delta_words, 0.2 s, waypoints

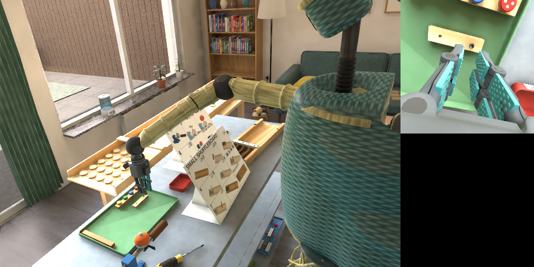R -337 853 1178, 2 100 -1, 54 0 84, 21. Base. Camera 928, -4 44 90, 100 8 0

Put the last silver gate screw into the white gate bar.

R left 2 down 18 away 1 tipleft 1 B500500500
